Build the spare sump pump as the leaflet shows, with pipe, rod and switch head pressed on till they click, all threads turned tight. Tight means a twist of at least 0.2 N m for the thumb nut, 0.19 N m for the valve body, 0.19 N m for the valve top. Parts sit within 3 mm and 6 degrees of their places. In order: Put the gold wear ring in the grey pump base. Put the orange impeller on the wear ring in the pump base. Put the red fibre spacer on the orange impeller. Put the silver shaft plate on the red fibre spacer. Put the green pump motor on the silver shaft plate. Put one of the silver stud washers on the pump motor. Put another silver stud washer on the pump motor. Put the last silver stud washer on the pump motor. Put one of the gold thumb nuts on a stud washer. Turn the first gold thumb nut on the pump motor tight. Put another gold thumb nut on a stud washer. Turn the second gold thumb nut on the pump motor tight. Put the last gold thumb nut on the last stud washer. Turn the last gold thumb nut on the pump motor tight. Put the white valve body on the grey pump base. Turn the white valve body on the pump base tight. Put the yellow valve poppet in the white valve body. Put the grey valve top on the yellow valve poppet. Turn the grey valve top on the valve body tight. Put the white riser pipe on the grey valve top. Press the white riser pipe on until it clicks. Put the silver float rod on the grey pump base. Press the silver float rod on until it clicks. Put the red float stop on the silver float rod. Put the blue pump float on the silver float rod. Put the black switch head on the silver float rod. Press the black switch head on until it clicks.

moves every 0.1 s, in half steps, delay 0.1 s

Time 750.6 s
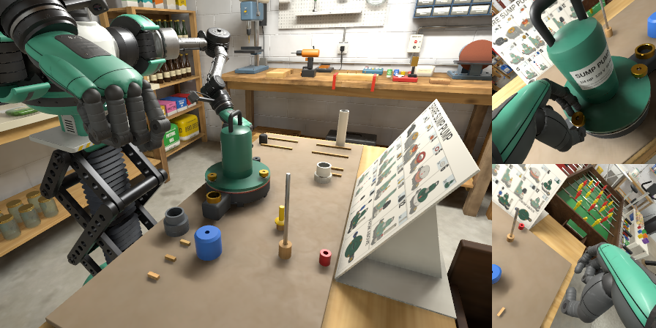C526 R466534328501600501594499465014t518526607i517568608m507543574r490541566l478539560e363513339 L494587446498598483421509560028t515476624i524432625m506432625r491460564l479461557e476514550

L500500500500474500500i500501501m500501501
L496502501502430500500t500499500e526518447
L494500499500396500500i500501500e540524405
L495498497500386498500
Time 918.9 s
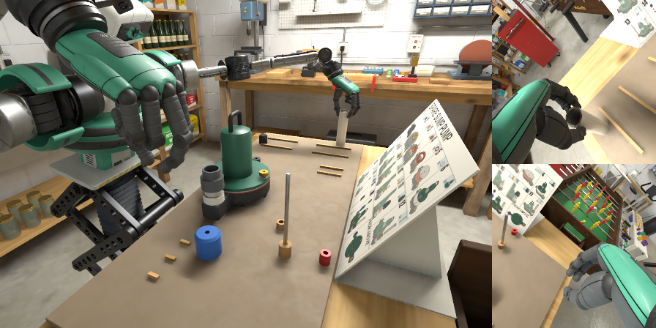C526 R476533324501600500593499465016t515532624i524563625m506562625r490540566l478539559e384535331 L594574505500600500424500565025t515474624i524433625m506435625r490460560l479460554e495535536

L485448484t502483495m500507497l500500498
L471436468t502482495i498510497m500508497l500500498
L456436450500500498500t502480494i498512497m500509497r499499499l500499498
L443446432498500498500t502478493r499499499
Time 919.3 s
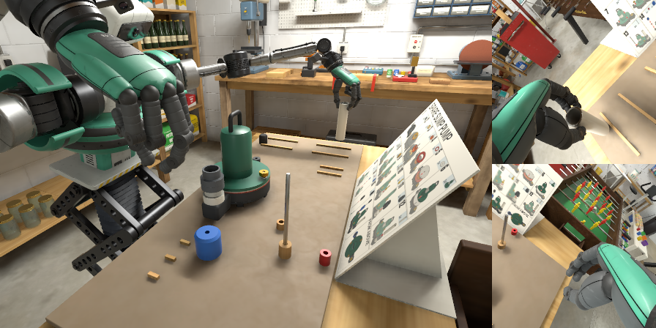C526 R476533324501600500593499465016t515532624i524563625m506562625r490540566l478539559e384535331 L590563500500600500424501565025t515474624i524433625m506435625r490459557l479459552e493532540

L436454425498500498500e480486529
L433462421498500498500r500499499e487484520
L433466419t502479494i498513496m500510496r500498499e490488512
L433472419498500498500e497492505
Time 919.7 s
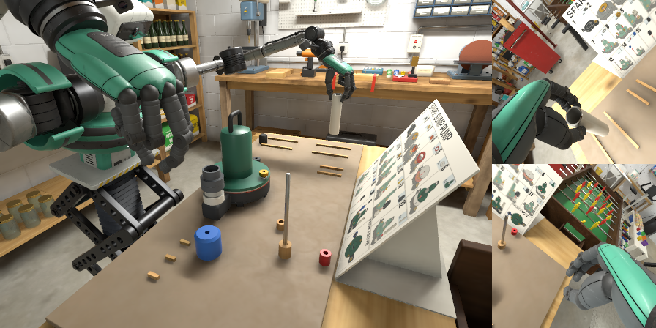C526 R476533324501600500593499465016t515532624i524563625m506562625r490540566l478539559e384535331 L576554483503600499424503565025t515473624i524432626m506435625r490458556l478458551e490529544

L433472417e498490500
L431478420496502499500e501490496
L429478420
L429478420498500498500
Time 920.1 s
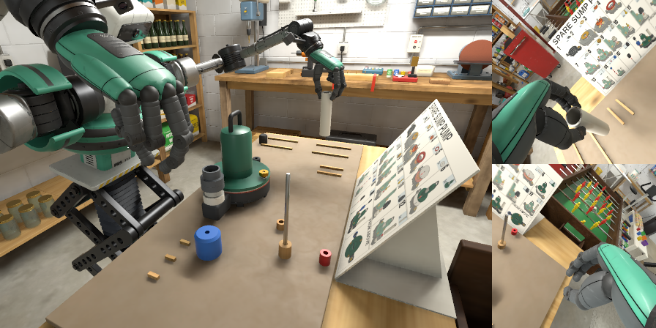C526 R476533324501600500594499465016t515532624i524563625m506562625r490540566l478539559e384535331 L562548465504600497424506565025t515474624i524433625m506435625r490457556l478458551e490527544

L427482420498500498500
L427482420498500498500
L425482423498500498500e510480472
L424484425498500498500e509474468
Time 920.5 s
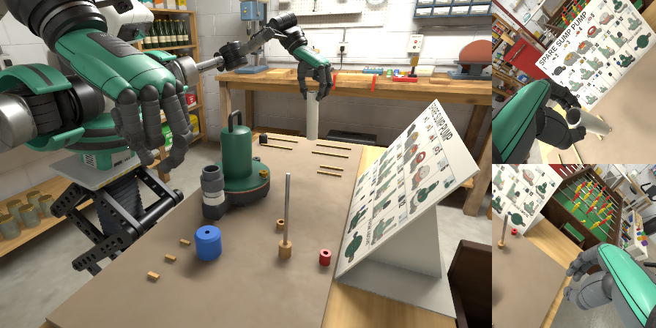C526 R476533324501600500593499465016t515532624i524563625m506562625r490540566l478539559e384535331 L546544447506600495424508564025t515474624i524433625m506435625r490457556l478458551e492524538

L422486427498500498500e509474466
L420486427496502499500
L418486430495502497500
L415486432
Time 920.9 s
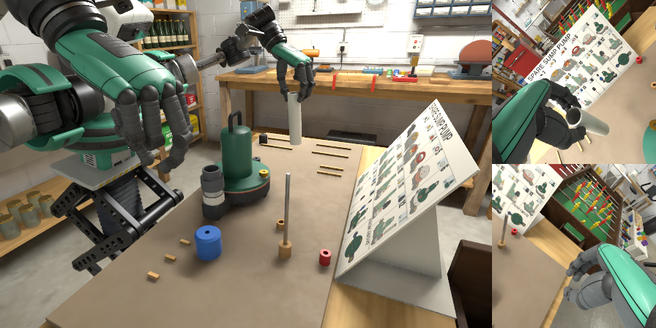C526 R476533324501600500593499465016t515532624i524563625m506562625r490540566l478539559e384535331 L530541430508599493424511565025t515474624i524433625m506435625r490457556l478458551e495519530

L413486435498500498500e506468444
L411488437498500498500e503468443
L408490441498500498500e499466441
L407490446498500498500
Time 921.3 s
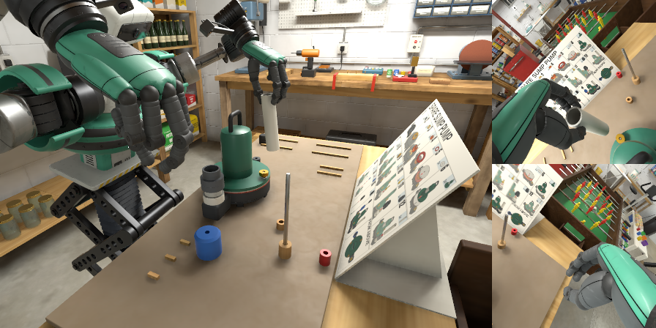C526 R476533324501600500593499465016t515532624i524563625m506562625r490540566l478539559e384535331 L511538416510599491425513564025t515474624i524433625m506435625r490457556l478458551e496512518

L405492450498500498500
L404492452498500498500
L402496458498500498500
L408502468498500498500e479466445
